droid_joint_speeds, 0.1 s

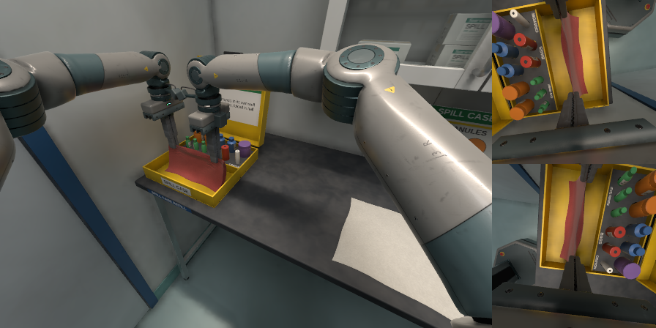R joints 110 -1 -107 62 -65 85 1, 678 78 112, 1 0 -100, 86 -52 1, 2. L joints 111 22 -116 56 -64 86 87, 773 236 112, 0 -1 -100, -85 52 0, 2. Torso joints 538. Base. Head -2 36. Camera 144 -2 478, 81 -3 -59, -4 -100 0

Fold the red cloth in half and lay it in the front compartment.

[0.13, -0.02, 0.08, 0.05, 0.08, 0.10, 0.09, 1.00, 0.17, 0.14, 0.02, 0.23, 0.02, 0.09, 0.09, 1.00, 0.000, 0.000, 0.000, 0.00, 0.00, 0.00]
